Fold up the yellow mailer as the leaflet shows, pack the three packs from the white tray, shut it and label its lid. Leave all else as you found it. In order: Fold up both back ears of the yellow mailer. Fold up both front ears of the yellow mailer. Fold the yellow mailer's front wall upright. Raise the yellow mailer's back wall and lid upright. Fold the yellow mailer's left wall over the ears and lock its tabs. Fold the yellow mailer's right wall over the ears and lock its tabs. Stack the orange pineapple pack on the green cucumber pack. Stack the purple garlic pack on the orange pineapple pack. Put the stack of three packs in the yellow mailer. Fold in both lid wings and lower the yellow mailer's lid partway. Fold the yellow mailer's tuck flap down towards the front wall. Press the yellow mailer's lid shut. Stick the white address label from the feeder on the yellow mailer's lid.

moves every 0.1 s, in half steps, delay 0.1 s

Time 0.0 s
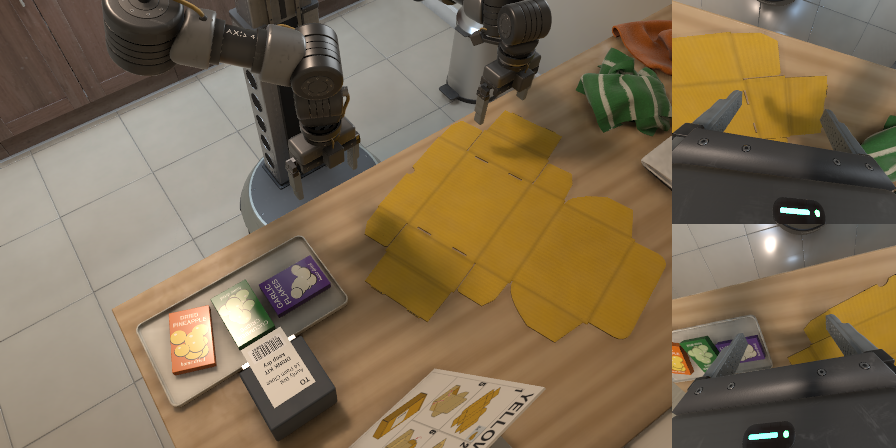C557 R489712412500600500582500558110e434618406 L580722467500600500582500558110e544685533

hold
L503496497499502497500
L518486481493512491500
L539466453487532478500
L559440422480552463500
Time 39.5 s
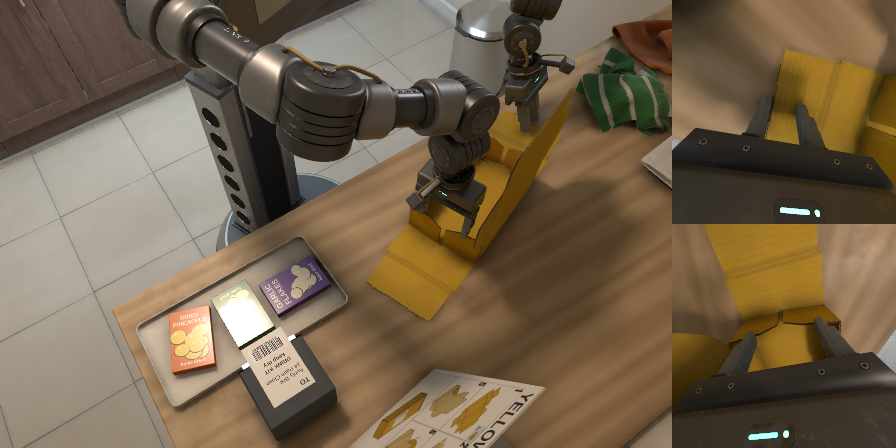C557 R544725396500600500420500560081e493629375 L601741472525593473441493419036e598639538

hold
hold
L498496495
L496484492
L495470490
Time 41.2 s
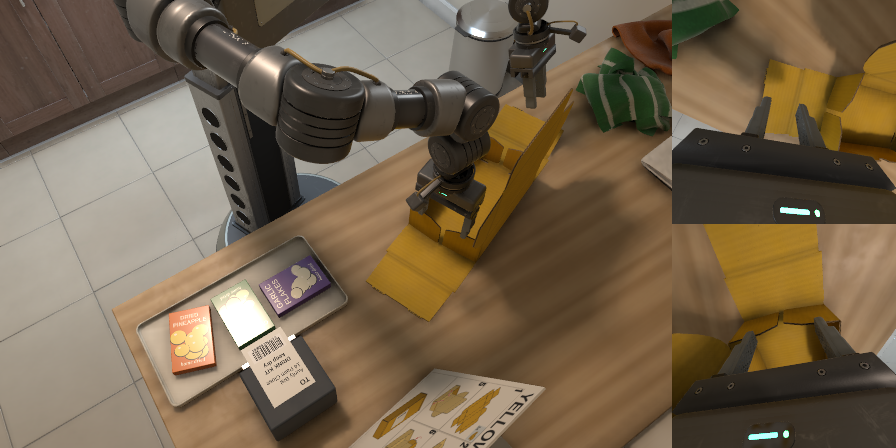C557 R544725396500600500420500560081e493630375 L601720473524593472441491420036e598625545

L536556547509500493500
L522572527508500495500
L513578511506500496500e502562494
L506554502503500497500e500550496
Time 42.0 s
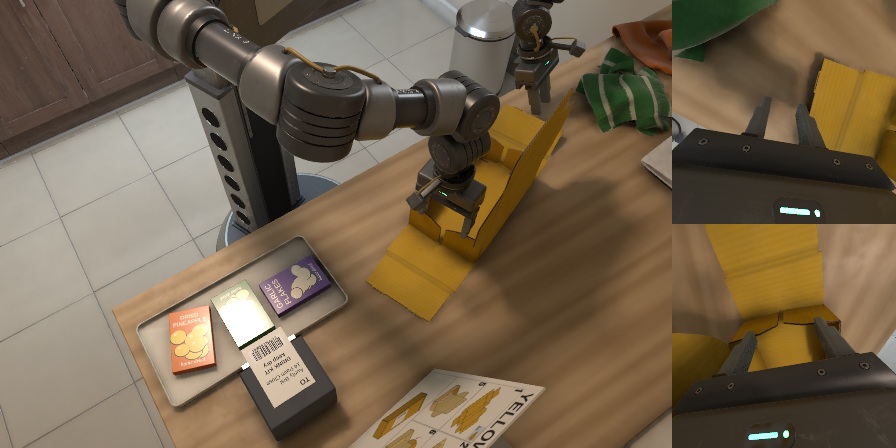C557 R544725396500600500420500560080e493629375 L608737482529593479441500419036e598637547

L500520494
L498532493
L493518489497500501500
L490494481494500504500
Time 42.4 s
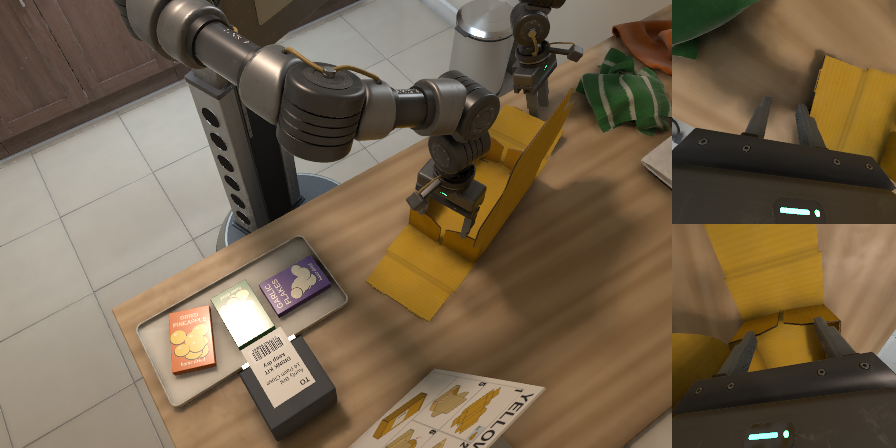C557 R544725396500600500420500560081e493629375 L607741481529593479441500419036e598639545

L486468475488500510500
L480454467482500515500
L473452458479500516500
L467456451477500517500e499484519
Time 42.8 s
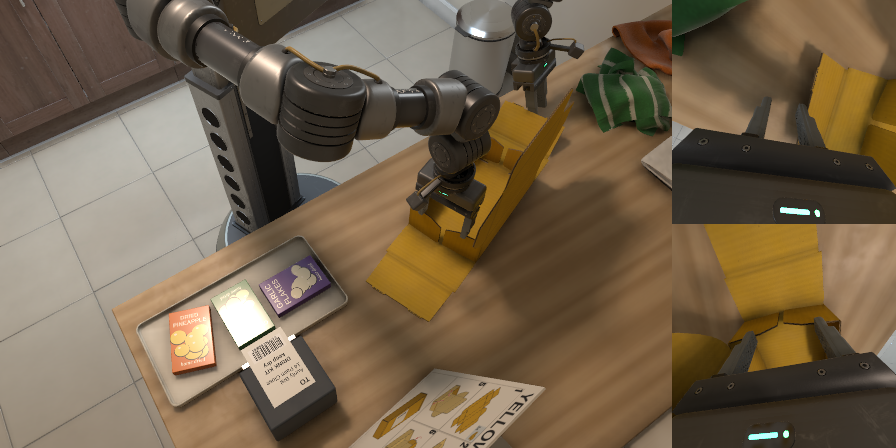C557 R544725396500600499420500560080e493629375 L604734476522593469442487420035e598637550

L466482449477500517500
L469512452477500517500
L478536466482500515500
L489540479486500510500
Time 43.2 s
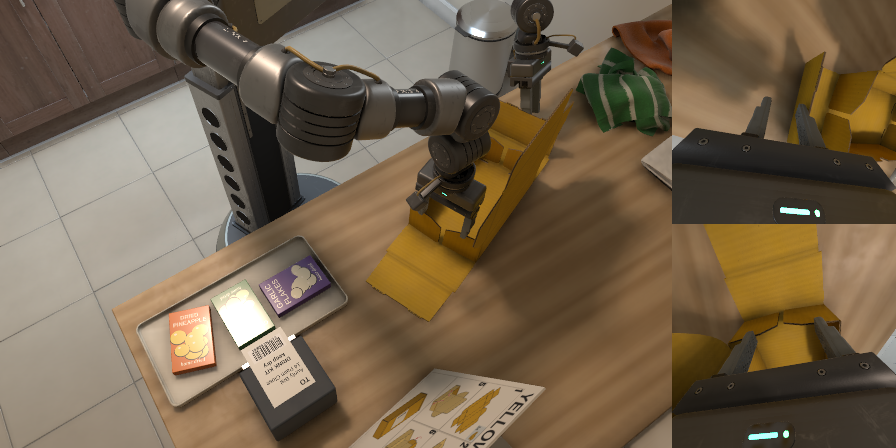C557 R544725396500600500420500560081e493629375 L597732467511588455444468423036e597641552

L488510481488500508500
L484474475488500508500
L474452461486500510500
L468454450485500512500
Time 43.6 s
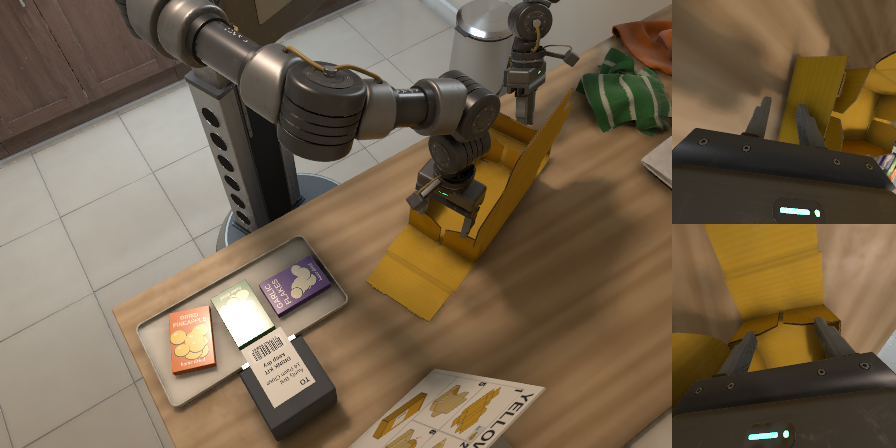C557 R544725396500600500420500560080e493629375 L594732463506585448447459426035e597643554

L463468444480500514500
R498522499 L462484441477500517500
L460496440482500515500e499524478
L460502440e502512454
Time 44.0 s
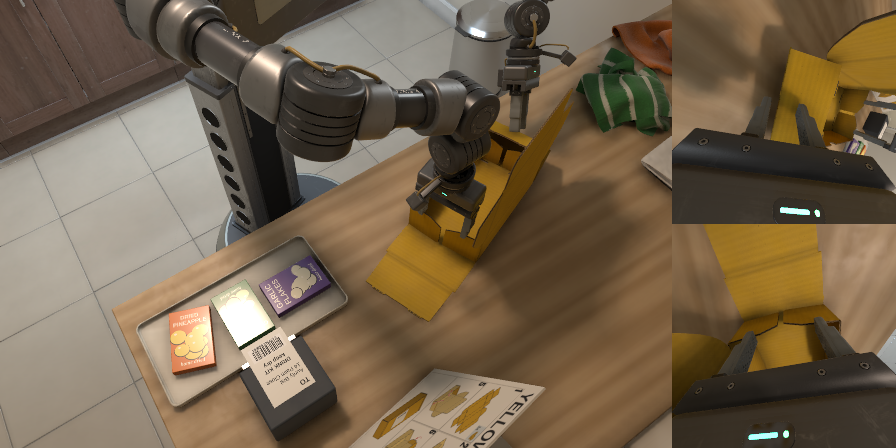C557 R544725396500600500420500560081e493629375 L585725451497576435452442434036e597646551

L466508449508502495500e503494429
L476514466523502485500
L489516479528500481500
L495518490529500479500
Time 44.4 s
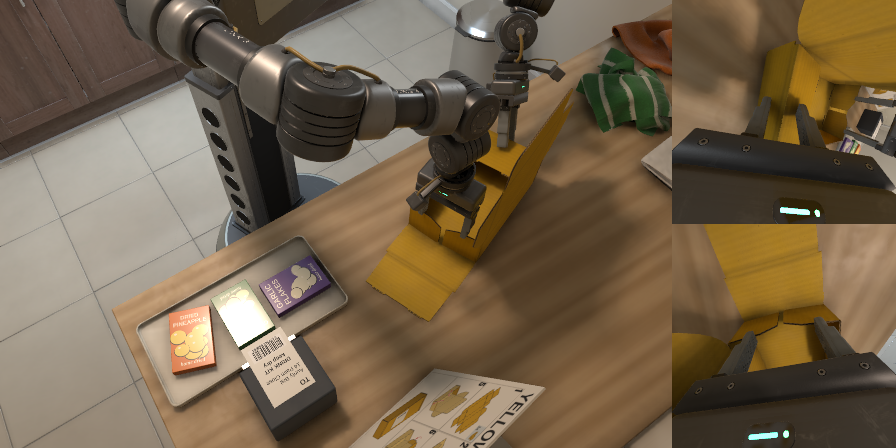C557 R544725396500600500420500560080e493629375 L579726442501581441449450430036e597642535

L500518496529500479500
L501518496532500478500
L501520496532500478500
L501524496532500478500
